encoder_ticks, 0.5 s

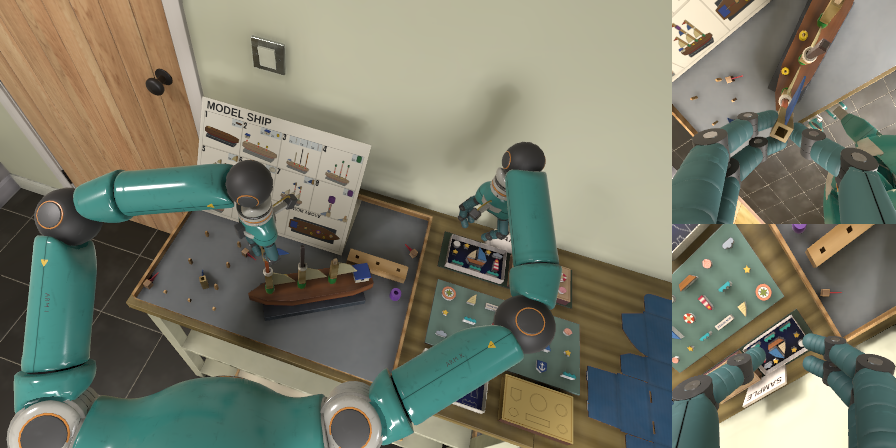R joints 140 96 -101 66 105 -104 -41, 499 -548 1046, 1 1 -100, 78 62 1, 34, tips 0 -26 145, 12 25 146, -12 25 146. L joints 144 36 -70 90 -64 100 -55, 404 -64 1091, 7 -2 -100, -82 -57 -4, 3, tips 0 12 145, 12 -13 147, -12 -4 145. Torso joints 377. Base. Camera -24 -143 1839, 55 -8 -83, -2 -100 8
3645,3143,901,2797,3242,862,1586,34,0,-26,145,12,25,146,-12,25,146,3691,2462,1251,3072,1319,3184,1418,3,0,12,145,12,-13,147,-12,-4,145,377,0,0,2048

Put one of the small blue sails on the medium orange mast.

3645,3143,901,2797,3242,862,1586,34,0,-26,145,12,25,147,-12,25,146,3682,2462,1248,3085,1312,3174,1424,0,0,4,141,12,1,141,-12,-3,145,377,0,0,2048
